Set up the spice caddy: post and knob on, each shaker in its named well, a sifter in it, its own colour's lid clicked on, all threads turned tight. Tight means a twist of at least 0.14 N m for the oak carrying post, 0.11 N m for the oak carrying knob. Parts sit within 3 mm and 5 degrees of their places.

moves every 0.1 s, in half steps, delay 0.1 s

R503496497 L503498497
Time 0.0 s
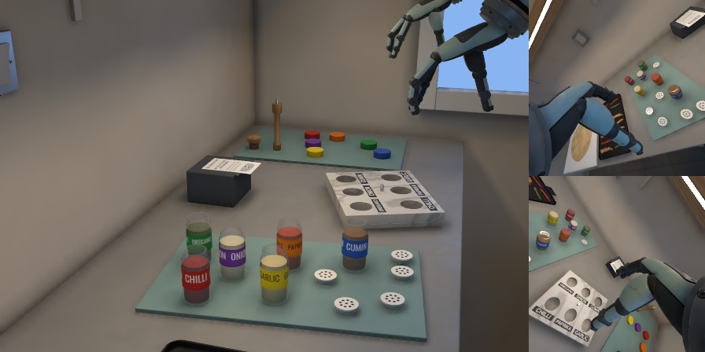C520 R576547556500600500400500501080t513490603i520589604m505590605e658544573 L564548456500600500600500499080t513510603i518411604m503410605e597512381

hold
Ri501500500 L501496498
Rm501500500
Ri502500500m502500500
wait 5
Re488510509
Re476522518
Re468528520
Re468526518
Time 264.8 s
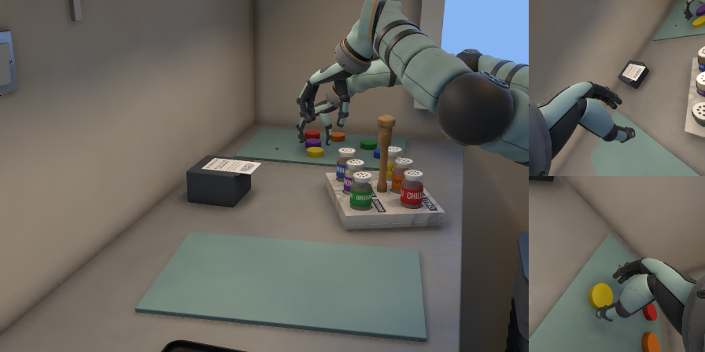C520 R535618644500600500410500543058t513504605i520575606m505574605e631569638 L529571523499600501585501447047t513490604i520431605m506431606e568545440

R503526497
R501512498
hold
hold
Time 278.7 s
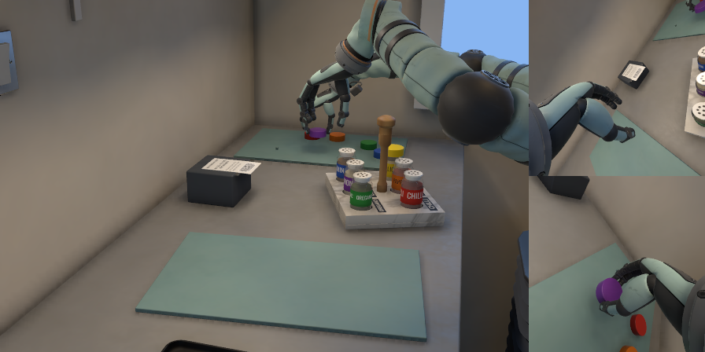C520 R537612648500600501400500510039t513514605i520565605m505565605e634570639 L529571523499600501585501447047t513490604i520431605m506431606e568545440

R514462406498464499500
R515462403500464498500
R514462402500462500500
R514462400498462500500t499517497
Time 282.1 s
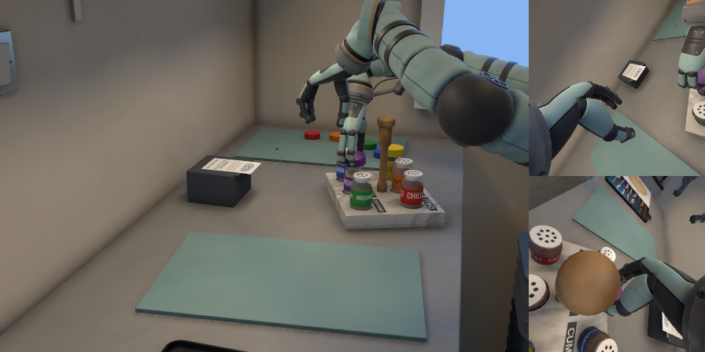C520 R548601561509598515447518417039t513513605i520565605m505564606e612564621 L528571523499600501585501447047t513490604i520431605m506431606e568545440

R505502505483500513500
hold
R502496500498500500500
hold
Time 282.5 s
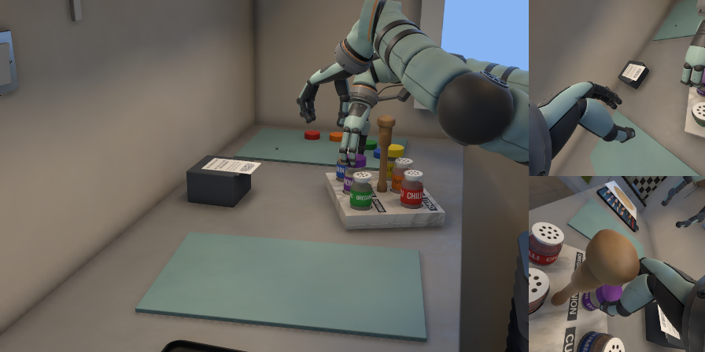C520 R549603562500600501446501416038t513514604i520565605m505564606e617569627 L529571523499600501585501447047t513490604i520431605m506431606e568545440

hold
R501504498t501521495i499490498m500489496
R501512496t502534489i499483497m500482494
R501516498t503541484i498479495m500479492
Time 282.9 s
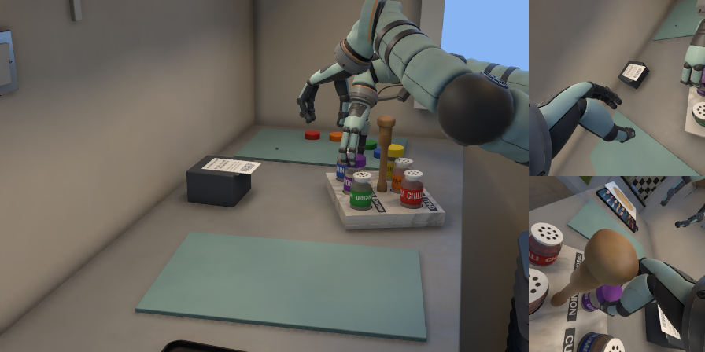C520 R549603562500600500446500416038t513514604i520565605m505564606e617570627 L529571523499600501585501447047t513490604i520431605m506431606e568545440

R502516500t504541483
R502520500t504542482i497479495m499478492
R502524500t505542482i497479494
hold
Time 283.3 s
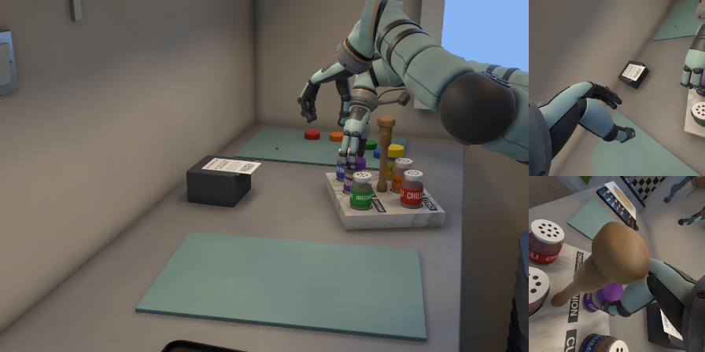C520 R549605562499600500446499416037t511514604i520564605m505564605e616571627 L529571523499600501585502447047t513490604i520431605m506431606e568545440

hold
hold
hold
R500508502501502498500t505534489i499484496m501484495e498496499
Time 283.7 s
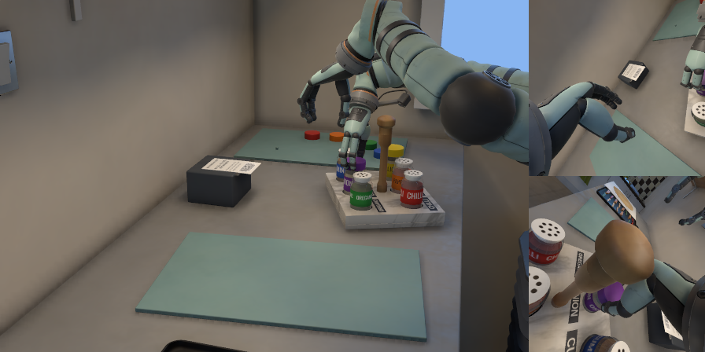C520 R549605561499600500446499416037t511514604i520563605m504563604e616572627 L529571523499600501585501447047t513490604i520431605m506431606e568546440

R500500502t501512498i500495499m500494499
R500500500t500499500i500501500m499500500
R502496500t500499500i499501500m499501500
R504482501t500499500i499502500m500502500
